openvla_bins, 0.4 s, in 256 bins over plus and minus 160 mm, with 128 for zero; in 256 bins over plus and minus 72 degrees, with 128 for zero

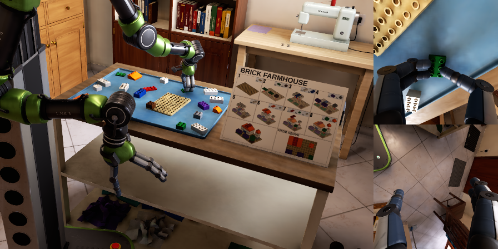R -132 165 1110, 45 80 40, 89 -36 -29, 126, tips 0 -75 146, 12 74 147, -12 74 147. L -2 -171 1948, -7 87 49, -34 -48 81, 15, tips 0 16 129, 12 -16 131, -12 -16 131. Base. Camera 817, 7 -87 -49

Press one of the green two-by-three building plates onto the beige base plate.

128 128 128 128 128 128 255 128 128 128 128 128 128 128 128 128 124 120 118 128 123 125 1 128 125 126 128 130 127 128 130 127 128 128 128
